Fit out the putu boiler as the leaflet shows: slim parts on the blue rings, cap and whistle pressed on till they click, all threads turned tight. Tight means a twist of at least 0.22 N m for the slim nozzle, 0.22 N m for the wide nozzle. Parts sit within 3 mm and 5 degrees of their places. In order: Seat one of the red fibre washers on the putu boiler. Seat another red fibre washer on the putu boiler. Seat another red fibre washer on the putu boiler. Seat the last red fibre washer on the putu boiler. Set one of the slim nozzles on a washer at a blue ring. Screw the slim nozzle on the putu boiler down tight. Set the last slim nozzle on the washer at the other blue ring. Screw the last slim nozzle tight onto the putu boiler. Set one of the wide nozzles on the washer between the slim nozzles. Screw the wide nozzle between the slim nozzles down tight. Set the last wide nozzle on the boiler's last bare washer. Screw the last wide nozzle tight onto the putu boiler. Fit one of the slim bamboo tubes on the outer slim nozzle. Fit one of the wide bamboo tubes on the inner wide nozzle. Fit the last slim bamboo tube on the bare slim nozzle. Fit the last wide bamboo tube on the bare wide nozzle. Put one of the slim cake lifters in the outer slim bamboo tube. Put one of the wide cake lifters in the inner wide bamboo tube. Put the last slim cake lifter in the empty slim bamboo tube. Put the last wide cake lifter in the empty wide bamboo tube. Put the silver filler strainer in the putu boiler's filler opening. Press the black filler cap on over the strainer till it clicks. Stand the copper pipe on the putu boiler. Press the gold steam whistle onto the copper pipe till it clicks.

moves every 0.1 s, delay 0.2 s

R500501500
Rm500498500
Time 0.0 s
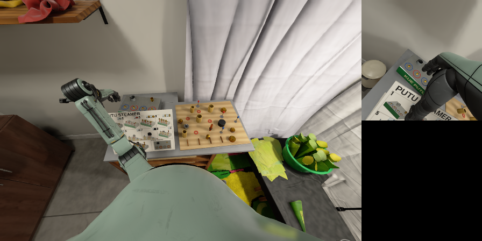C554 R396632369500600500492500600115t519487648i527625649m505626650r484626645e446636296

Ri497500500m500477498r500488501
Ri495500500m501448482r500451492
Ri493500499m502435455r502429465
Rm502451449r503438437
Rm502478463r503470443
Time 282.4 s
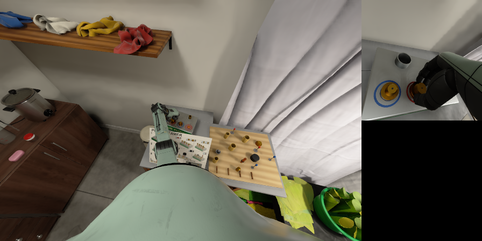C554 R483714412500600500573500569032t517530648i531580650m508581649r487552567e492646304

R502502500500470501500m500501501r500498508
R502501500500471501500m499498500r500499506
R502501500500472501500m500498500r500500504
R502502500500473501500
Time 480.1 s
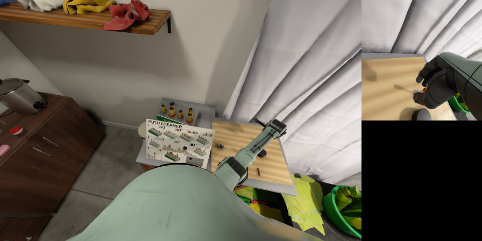C554 R650689357499600500586501551025t519534649i531578650m508578650r487548579e563638286

R517507497
R510505500
hold
hold
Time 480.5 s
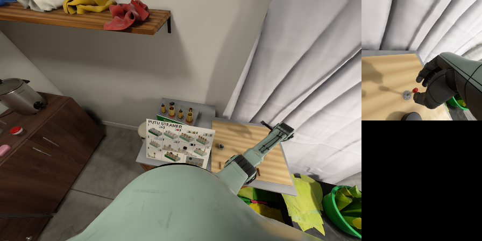C554 R657690354499600500588501548025t519534649i531578650m508578650r487548579e568634287

hold
hold
hold
R504504503
hold
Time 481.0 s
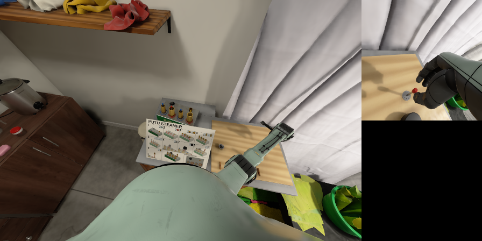C554 R657690354500600500588500548025t519534649i531578650m508578650r487548579e568634287

hold
hold
R503509502
R503515503
R503517503
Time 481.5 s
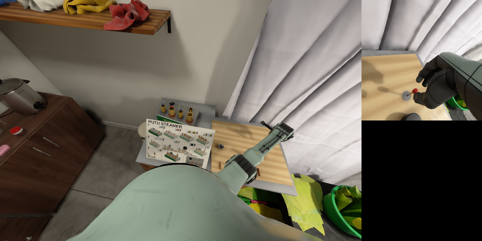C554 R657691354500600500588500548025t519534649i531578650m508578650r487548579e568634287

R504516503
R504513502
R504509502
R504507502
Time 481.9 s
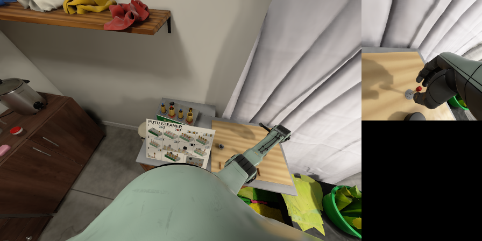C554 R657697354500600500588500548025t519534649i531578650m508578650r487548579e568634287

hold
hold
hold
hold
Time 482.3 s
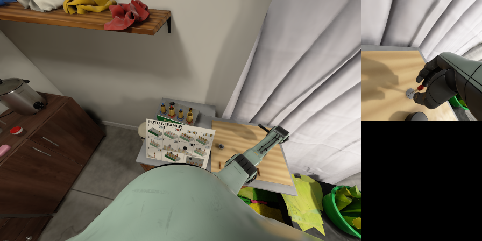C554 R657698354500600500588500548025t519534649i531578650m508578650r487548579e568633287

hold
R504503502
hold
R504503502
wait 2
Rt500502500i500497500m500499500
Rt500505500i500494500m500495500
hold
Rt500504500i500494500m500495500
Rt500504500i500494500m500495500
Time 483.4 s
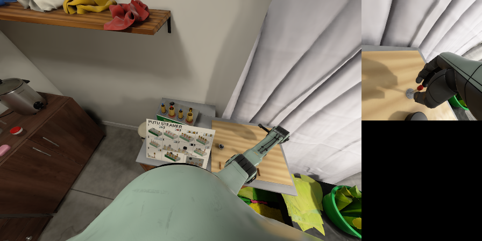C554 R657698354500600500588500548017t519537649i531573650m508575650r487548579e568634287

Rt500504500i500494500m500495500
Rt500504500i500494500m500495500
Rt500504500i500494500m500495500
Rt500504500i500495499m500495500
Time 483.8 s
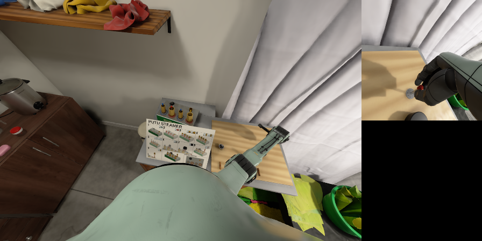C554 R657698354500600500588500548007t519542649i531567650m508569650r487548579e568634287

Rt500501499i499498499m500499499
Rt501505498i499498498m500498498r500500499
Rt501509497i499497499m500497498r500500496
R504503502t501511497i499496499m500496498
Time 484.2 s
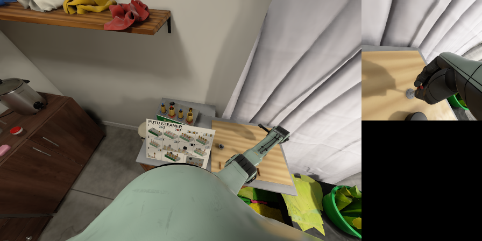C554 R657698354500600500588500548004t519542649i531564650m508567650r487548579e568634287

R503497502r500500496
R501490503i499495498m499495498r500500497
R495486505500499500500m499494498r500500497
R487486508500498500500r500501497
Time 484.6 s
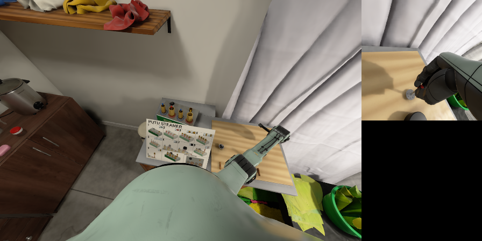C554 R657695354500600500588500548002t520545648i531564650m508567650r487549574e568634287

R477488512500497500500r500501497
R468489515500496501500
R460490517500496501500r500501497
R456490518500495501500
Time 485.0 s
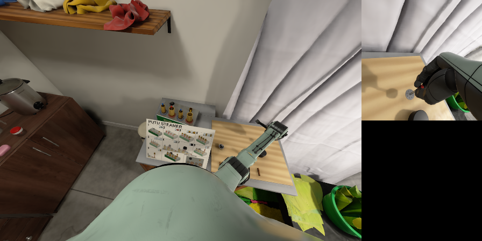C554 R646688359500600501585499552001t520545648i531562649m508567650r487549571e560641286

R455490518499494501500
R455489518499495501500m500494497r500501498
R455489518500495501500
R454489518500494501500
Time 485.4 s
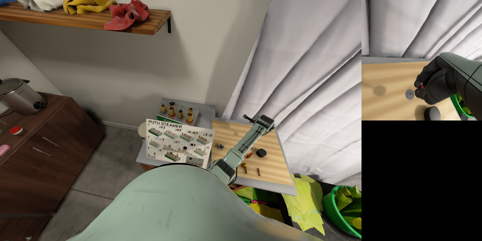C554 R625682366501600500581499558001t520545648i531562649m508567650r487550568e549648286

R454489518499494501500
R454489518499495501500
R454488518500495501500
R454489517500495501500
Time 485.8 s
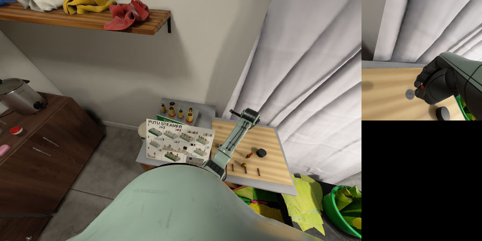C554 R604676373501600500576499565001t520545648i531562649m508567650r487551567e540651287

R453488516500495501500
R453488516499494501500
R454489516499494501500
R454489516500495501500
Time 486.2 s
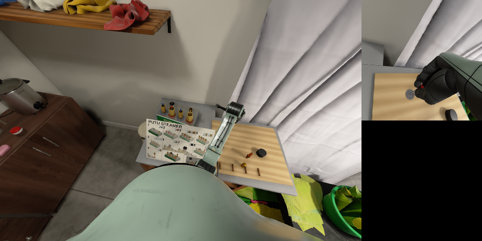C554 R585671379501600501572499570001t520545648i531562649m508567650r487551567e533653288

R453488516500495501500
R453487515499494501500
R453487515499494501500
R453488515500495501500
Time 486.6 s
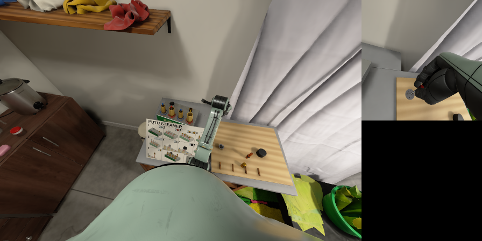C554 R561664386501600500565499576001t520545648i531562649m508567650r487551567e524653292

R454488514500495501500t500508498i499498500r500501500
R454489514500495501500
R456493513500495501500
R459498512500495500500
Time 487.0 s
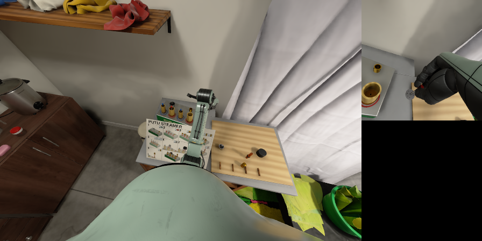C554 R539658392500600500559500581001t520545648i531563650m508567650r487552567e517652296

R465504510500495500500
R471508508500496501500
R479509506
R487507504500498501500
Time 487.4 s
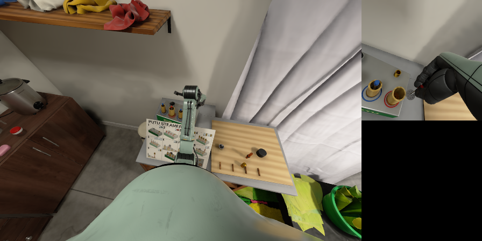C554 R524658396501600500554499584001t520545648i531563650m508567650r487552567e512651298

R495504502
hold
hold
R501502502
